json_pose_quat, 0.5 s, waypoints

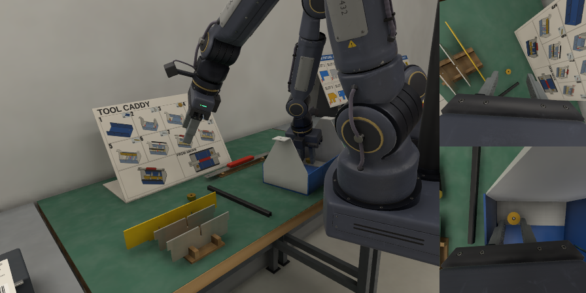R 315 -208 874, -3 -34 -94, -100 8 0, 30. L 480 221 1070, 50 2 -87, 59 -74 32, 58. Base. Camera -2 778 1253, 55 -78 -30, -83 -55 -6
{"right": {"position": [0.315, -0.208, 0.874], "rotation": [0.129, 0.667, -0.724, 0.118], "gripper": 0.030}, "left": {"position": [0.480, 0.221, 1.070], "rotation": [0.085, 0.899, 0.353, 0.243], "gripper": 0.058}, "base": [0.000, 0.000, 0.000]}

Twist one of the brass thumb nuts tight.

{"right": {"position": [0.310, -0.221, 0.875], "rotation": [0.126, 0.687, -0.705, 0.121]}, "left": {"rotation": [0.084, 0.900, 0.353, 0.243]}}
